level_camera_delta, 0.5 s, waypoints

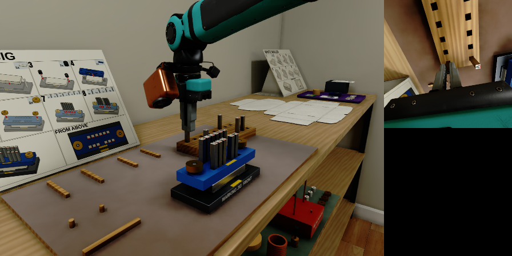R -11 183 650, 0 100 0, 77 0 -63, 9. Camera 258, 0 28 96, 100 1 0

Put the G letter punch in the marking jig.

R501426497500500500491
